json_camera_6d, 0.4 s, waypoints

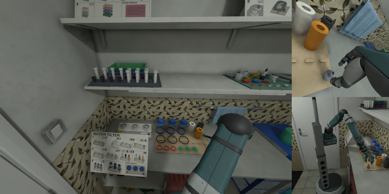R 555 398 812, 0 86 50, 72 -35 60, 27, tips 15 18 124, 15 75 125, 6 44 74. Base. Camera 847, 0 -86 -50
{"arm": {"position": [0.555, 0.398, 0.812], "rotation": [-0.696, -0.363, 0.620, 0.719, -0.348, 0.602], "gripper": 0.027, "thumb": [0.015, 0.018, 0.124], "index": [0.015, 0.075, 0.125], "middle": [0.006, 0.044, 0.074]}, "base": [0.000, 0.000, 0.000]}

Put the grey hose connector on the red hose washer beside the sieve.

{"arm": {"position": [0.555, 0.442, 0.837], "rotation": [-0.697, -0.363, 0.618, 0.717, -0.349, 0.603], "gripper": 0.027, "thumb": [0.015, 0.017, 0.124], "index": [0.015, 0.076, 0.125], "middle": [0.006, 0.044, 0.074]}, "base": [0.000, 0.000, 0.000]}
